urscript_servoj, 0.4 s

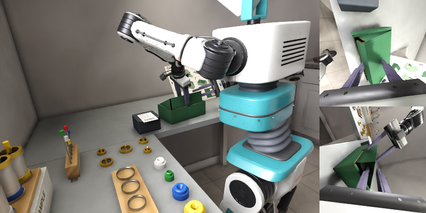R joints 14 59 -34 109 -47 31 31, 471 -125 121, 42 88 -20, 43 0 90, 26. L joints 115 22 -123 112 -94 37 -9, 463 -14 120, 28 -38 -88, 93 -12 35, 68. Torso joints 398. Base. Camera -322 711 441, 77 -55 -32, -60 -79 -9
servoj([0.2358, 1.0381, -0.5917, 1.8996, -0.8195, 0.5481, 0.5471]) # right
rq_move(202) # right
servoj([2.0134, 0.3812, -2.1528, 1.9471, -1.6366, 0.6387, -0.1585]) # left
rq_move(120) # left
set_torso([0.398])
set_base([0.000, 0.000, 0.0000])

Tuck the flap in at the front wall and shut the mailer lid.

servoj([0.0542, 1.1477, -0.4109, 1.9265, -0.6564, 0.6231, 0.4230]) # right
servoj([2.0531, 0.4038, -2.1635, 2.0121, -1.6251, 0.6299, -0.1571]) # left
rq_move(121) # left
set_torso([0.397])
set_base([0.000, 0.000, 0.0002])
